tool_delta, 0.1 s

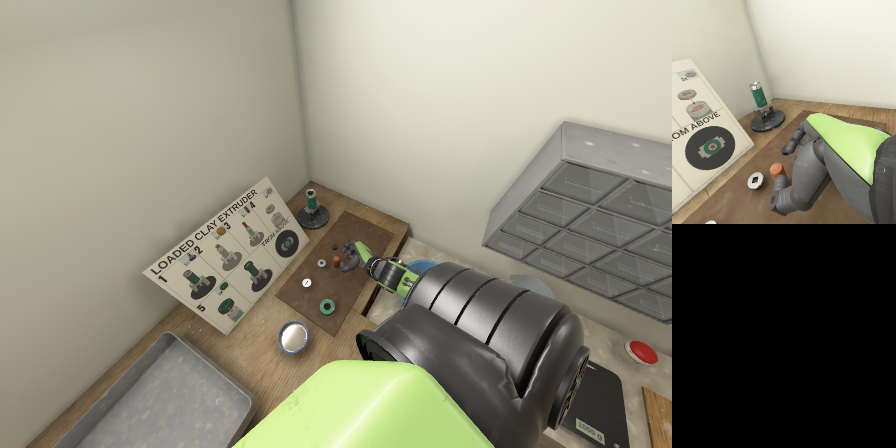R 17 680 388, -73 68 11, 15 0 99, 22, tips 16 21 106, 17 73 107, 6 43 74, -10 40 66. Base. Head -38 52. Camera 754, 0 78 62, 100 0 0

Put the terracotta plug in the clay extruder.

R497504516498500502499t500500500i500500500m500500500r500500500 B500500500
